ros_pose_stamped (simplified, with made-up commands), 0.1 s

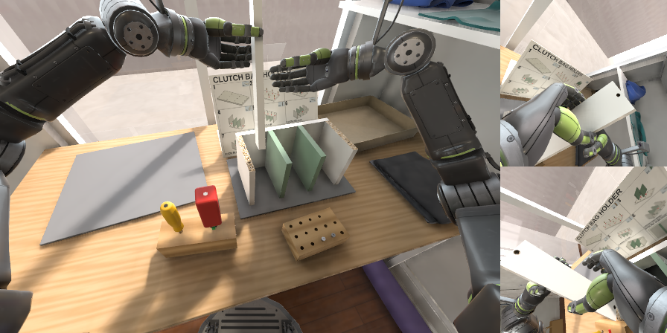R 536 -67 375, -14 99 -5, 87 10 -49, 84, tips 15 -2 124, 21 96 126, 4 97 125, -13 97 122, -27 94 107. L 561 -7 425, 8 -100 -4, -88 -9 46, 60, tips 13 -5 125, 21 -80 125, 4 -81 125, -12 -81 122, -27 -87 110. Base. Head 0 47. Camera 103 -1 526, 68 0 -74, 0 -100 0
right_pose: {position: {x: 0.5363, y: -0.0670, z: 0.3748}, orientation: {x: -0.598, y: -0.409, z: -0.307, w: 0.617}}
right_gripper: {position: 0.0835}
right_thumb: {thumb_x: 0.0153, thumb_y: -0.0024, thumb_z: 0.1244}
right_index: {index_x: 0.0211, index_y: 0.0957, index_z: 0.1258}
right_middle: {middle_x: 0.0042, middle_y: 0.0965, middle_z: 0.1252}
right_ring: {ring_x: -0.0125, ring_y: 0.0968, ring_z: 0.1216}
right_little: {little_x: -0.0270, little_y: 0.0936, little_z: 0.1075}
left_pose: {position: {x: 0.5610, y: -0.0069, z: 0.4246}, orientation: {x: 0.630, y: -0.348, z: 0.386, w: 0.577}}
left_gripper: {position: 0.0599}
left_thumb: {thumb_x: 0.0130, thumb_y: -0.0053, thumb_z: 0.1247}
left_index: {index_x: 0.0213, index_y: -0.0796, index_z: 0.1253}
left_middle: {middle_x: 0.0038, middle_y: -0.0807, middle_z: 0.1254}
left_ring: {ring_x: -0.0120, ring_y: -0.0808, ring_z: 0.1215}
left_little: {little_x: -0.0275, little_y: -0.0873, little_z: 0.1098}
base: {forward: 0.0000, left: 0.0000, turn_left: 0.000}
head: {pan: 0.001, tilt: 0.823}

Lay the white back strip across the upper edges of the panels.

right_pose: {position: {x: 0.5368, y: -0.0669, z: 0.3763}, orientation: {x: -0.592, y: -0.390, z: -0.313, w: 0.632}}
right_gripper: {position: 0.0833}
right_thumb: {thumb_x: 0.0154, thumb_y: -0.0025, thumb_z: 0.1243}
right_index: {index_x: 0.0210, index_y: 0.0959, index_z: 0.1258}
right_middle: {middle_x: 0.0041, middle_y: 0.0971, middle_z: 0.1249}
right_ring: {ring_x: -0.0125, ring_y: 0.0966, ring_z: 0.1216}
right_little: {little_x: -0.0279, little_y: 0.0973, little_z: 0.1057}
left_pose: {position: {x: 0.5621, y: -0.0086, z: 0.4281}, orientation: {x: 0.635, y: -0.315, z: 0.391, w: 0.588}}
left_gripper: {position: 0.0448}
left_thumb: {thumb_x: 0.0153, thumb_y: -0.0459, thumb_z: 0.1172}
left_index: {index_x: 0.0203, index_y: -0.0561, index_z: 0.1205}
left_middle: {middle_x: 0.0040, middle_y: -0.0707, middle_z: 0.1231}
left_ring: {ring_x: -0.0117, ring_y: -0.0728, ring_z: 0.1207}
left_little: {little_x: -0.0276, little_y: -0.0876, little_z: 0.1100}
base: {forward: -0.0001, left: -0.0001, turn_left: 0.000}
head: {pan: -0.001, tilt: 0.822}
